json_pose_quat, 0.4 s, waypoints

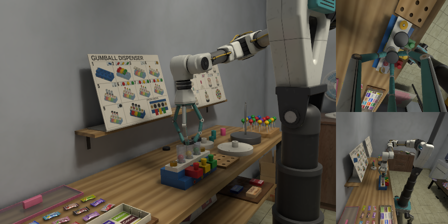R 412 29 946, -5 -2 -100, -100 -7 5, 36, tips 0 -25 199, 23 12 199, -20 11 199. Base. Camera -308 808 1235, 72 -68 -16, -69 -72 -4
{"arm": {"position": [0.412, 0.029, 0.946], "rotation": [0.024, 0.732, -0.681, -0.013], "gripper": 0.036, "thumb": [0.000, -0.025, 0.199], "index": [0.023, 0.012, 0.199], "middle": [-0.020, 0.011, 0.199]}, "base": [0.000, 0.000, 0.000]}

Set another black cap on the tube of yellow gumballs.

{"arm": {"position": [0.412, 0.030, 0.944], "rotation": [0.005, 0.732, -0.681, 0.000], "gripper": 0.021, "thumb": [0.000, -0.012, 0.195], "index": [0.007, -0.002, 0.192], "middle": [-0.007, 0.004, 0.195]}}
